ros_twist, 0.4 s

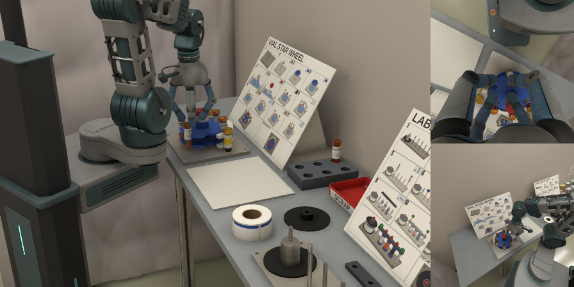R 284 -103 126, 2 2 -100, 73 69 3, 34, tips 0 -27 158, 27 0 157, 0 27 157, -27 0 157. Base. Camera -757 -1177 687, 66 63 -40, 68 -73 -4

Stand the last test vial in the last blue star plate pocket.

twist: {linear: {x: 0.011, y: -0.267, z: 0.004}, angular: {x: 0.11, y: -0.08, z: -0.20}}
gripper: {position: 0.035}
thumb: {thumb_x: 0.000, thumb_y: 0.000, thumb_z: 0.000}
index: {index_x: 0.000, index_y: 0.000, index_z: 0.000}
middle: {middle_x: 0.000, middle_y: 0.000, middle_z: 0.000}
ring: {ring_x: 0.000, ring_y: 0.000, ring_z: 0.000}
cmd_vel: {linear: {x: 0.000, y: 0.000}, angular: {z: 0.000}}
